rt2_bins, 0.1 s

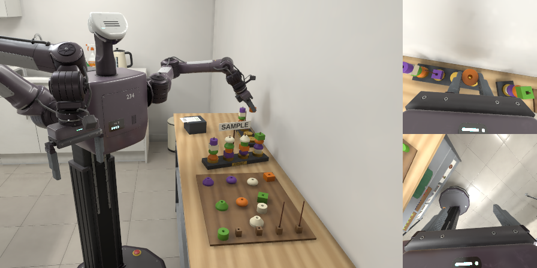R 331 -293 318, 0 0 -100, 0 -100 0, 110. L 245 773 208, 37 44 -82, 77 -64 0, 36. Base. Camera 994 -640 702, -57 73 -38, 78 62 3

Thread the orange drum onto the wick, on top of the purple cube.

0 128 128 128 128 128 128 0 111 136 125 128 128 132 195 128 128 128
